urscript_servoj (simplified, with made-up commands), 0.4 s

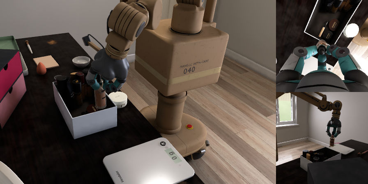R joints 52 59 113 -21 94 -141, 406 -602 192, -32 -16 -93, 0 98 -18, 15, tips 0 -22 119, 19 11 119, -9 5 112. Torso joints 95. Camera 1021 -854 588, -72 44 -54, 49 87 5
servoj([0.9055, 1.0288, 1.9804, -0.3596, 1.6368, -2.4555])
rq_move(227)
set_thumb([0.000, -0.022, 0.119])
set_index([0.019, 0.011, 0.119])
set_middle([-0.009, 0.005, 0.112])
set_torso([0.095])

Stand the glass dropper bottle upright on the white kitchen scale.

servoj([0.7800, 1.0725, 1.9300, -0.3674, 1.5696, -2.6019])
rq_move(255)
set_thumb([0.000, -0.014, 0.113])
set_index([0.007, 0.004, 0.110])
